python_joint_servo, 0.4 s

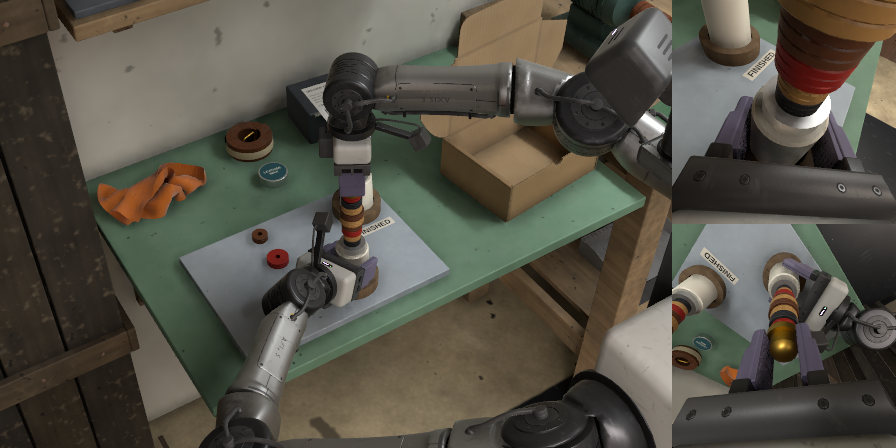R joints 111 -17 -119 39 -50 85 170, 601 135 1037, 0 0 -100, -86 52 0, 26. L joints 59 47 -74 93 -59 24 -57, 601 135 861, 40 -85 -34, -90 -43 0, 58. Torso joints 486. Base. Camera -318 708 1989, 62 -37 -69, -52 -85 -1
right.servo_j([1.941, -0.302, -2.083, 0.685, -0.865, 1.491, 2.975])
right.gripper.move(0.026)
left.servo_j([1.023, 0.820, -1.290, 1.630, -1.025, 0.419, -1.000])
left.gripper.move(0.058)
torso.move(0.486)
base.move(0.000, 0.000, 0.000)

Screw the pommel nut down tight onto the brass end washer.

right.servo_j([1.941, -0.301, -2.077, 0.682, -0.869, 1.497, 2.938])
right.gripper.move(0.037)
left.servo_j([1.021, 0.820, -1.288, 1.630, -1.025, 0.418, -1.003])
left.gripper.move(0.048)
